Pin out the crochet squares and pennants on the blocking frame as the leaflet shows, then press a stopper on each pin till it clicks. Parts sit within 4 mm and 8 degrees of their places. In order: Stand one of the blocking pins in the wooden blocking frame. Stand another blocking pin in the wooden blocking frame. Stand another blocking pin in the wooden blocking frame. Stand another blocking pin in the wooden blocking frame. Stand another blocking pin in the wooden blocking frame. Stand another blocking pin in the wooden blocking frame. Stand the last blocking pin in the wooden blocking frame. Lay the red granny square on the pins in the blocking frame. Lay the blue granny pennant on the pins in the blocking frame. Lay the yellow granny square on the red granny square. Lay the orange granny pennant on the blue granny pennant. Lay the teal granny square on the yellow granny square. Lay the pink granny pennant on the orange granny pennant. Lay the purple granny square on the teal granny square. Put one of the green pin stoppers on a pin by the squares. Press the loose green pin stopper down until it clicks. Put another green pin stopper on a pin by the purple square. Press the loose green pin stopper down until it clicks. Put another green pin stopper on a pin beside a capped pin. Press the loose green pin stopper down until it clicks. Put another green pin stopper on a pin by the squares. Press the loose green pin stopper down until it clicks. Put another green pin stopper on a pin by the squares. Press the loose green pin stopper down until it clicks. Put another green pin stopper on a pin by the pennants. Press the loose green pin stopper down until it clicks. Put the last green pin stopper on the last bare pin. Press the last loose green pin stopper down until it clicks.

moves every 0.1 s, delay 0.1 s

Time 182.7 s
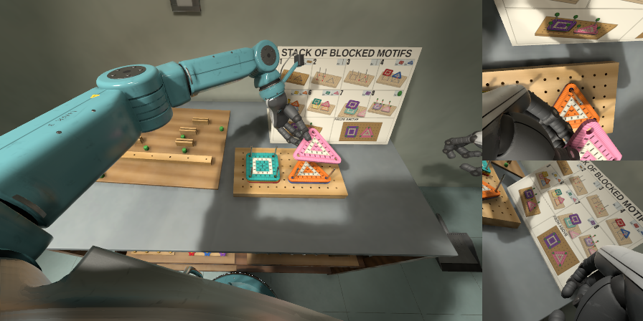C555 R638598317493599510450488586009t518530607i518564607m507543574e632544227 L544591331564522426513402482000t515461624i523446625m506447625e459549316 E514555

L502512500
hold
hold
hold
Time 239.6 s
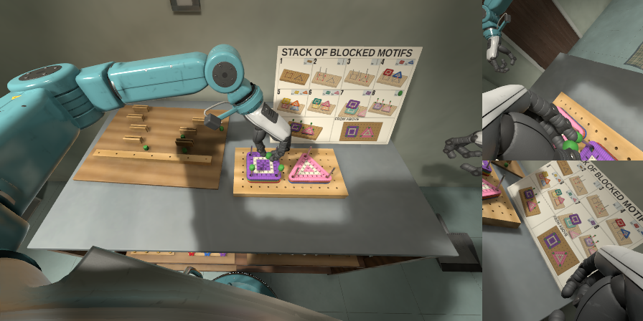C555 R638598316493599510450488586009t518530607i518564607m507543574e632543226 L520591319499600500403499524008t515463624i525440625m506441626e425548316 E514555

L545501497e543498504
L535508498
L520514499
L508517499
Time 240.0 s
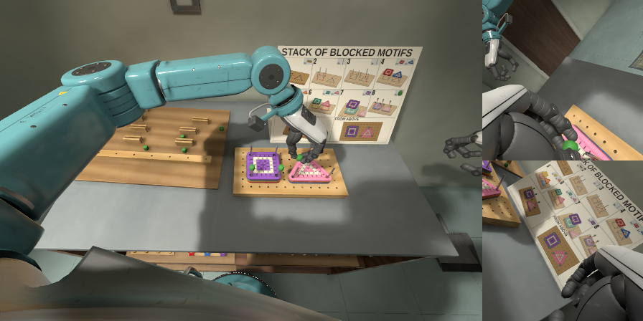C555 R638597316493599510450488586009t518530607i518564607m507543574e632543226 L538592318500600500403500526008t515463624i525440625m506441626e443547318 E514555

L501511500
L500504500
hold
hold
L499506500500501500500
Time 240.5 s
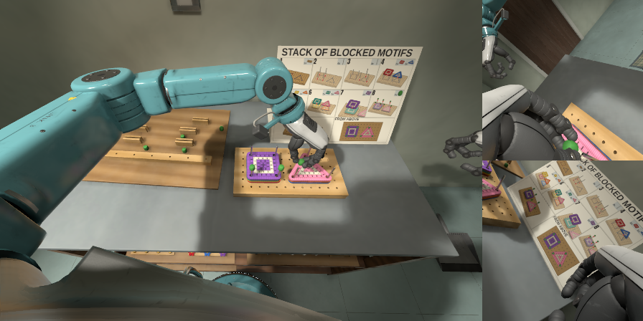C555 R638597316493599510450488586009t518530607i518564607m507543574e632543226 L539596318500600500403500526008t515463624i525440625m506441626e445550317 E514555

L499512500
L500513500
L500510500
L500509499
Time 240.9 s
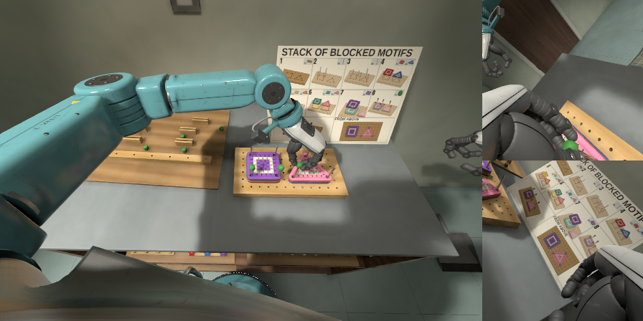C555 R638597316493599510450488586009t518530607i518564607m507543574e632543226 L539599318500600500404500527008t515463624i525440625m506441626e445552317 E514555

L500507499
L500504500t500493498m500504498
hold
hold
